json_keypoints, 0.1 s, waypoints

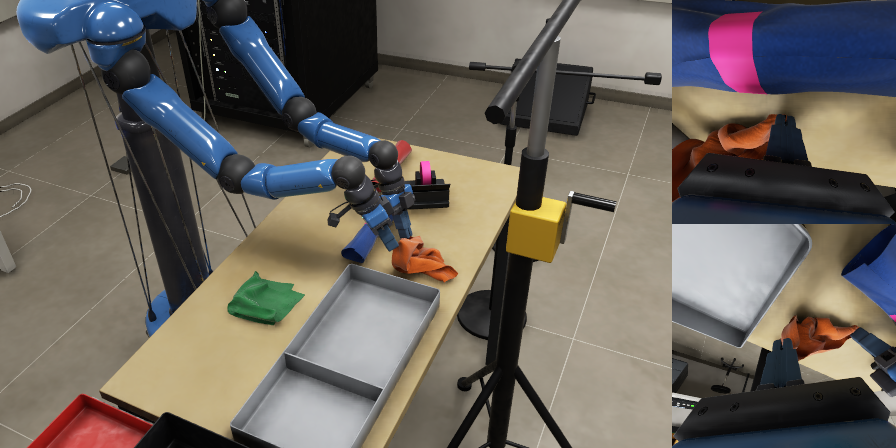R 757 -170 122, 38 17 -91, -69 71 -15, 1. L 721 5 17, 34 -15 -93, 22 97 -8, 2. Base. Camera 1289 -1346 1165, -40 69 -60, 89 46 -6
{"right": {"points": [711.6, -190.3, 231.3, 764.0, -177.9, 123.6, 749.3, -162.7, 120.3]}, "left": {"points": [680.1, 22.6, 128.8, 723.1, 15.3, 16.5, 718.4, -6.0, 18.2]}, "base": [0.0, 0.0, 0.000]}

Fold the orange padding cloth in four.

{"right": {"points": [712.3, -190.7, 231.4, 764.2, -177.7, 123.6, 750.4, -163.6, 120.5]}, "left": {"points": [679.5, 20.5, 127.0, 722.0, 12.8, 14.6, 717.6, -6.7, 16.1]}, "base": [0.0, -0.1, 0.000]}
